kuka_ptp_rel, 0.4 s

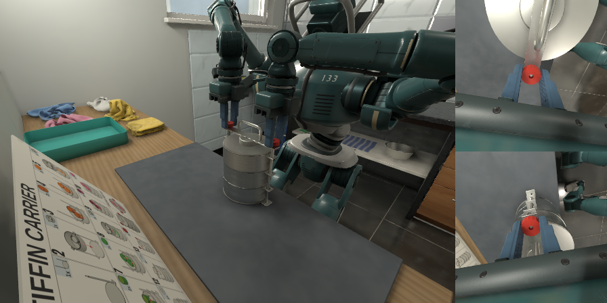R joints 143 19 -130 103 -42 69 146, 407 -81 210, 0 0 -100, -100 -1 0, 25. L joints 117 30 -97 104 -66 91 -20, 405 84 211, 1 1 -100, -100 5 -1, 27. Torso joints 346. Base. Camera 815 368 433, -59 -66 -47, -75 66 1

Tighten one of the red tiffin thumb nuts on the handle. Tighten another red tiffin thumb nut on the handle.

R: PTP_REL {A1 -0.10, A2 -0.05, A3 0.20, A4 -0.15, A5 -0.16, A6 0.07, A7 1.78}
R: GRIP(35.4)
L: PTP_REL {A1 0.12, A2 0.19, A3 -0.29, A4 0.09, A5 0.04, A6 -0.25, A7 -1.53}
L: GRIP(41.8)
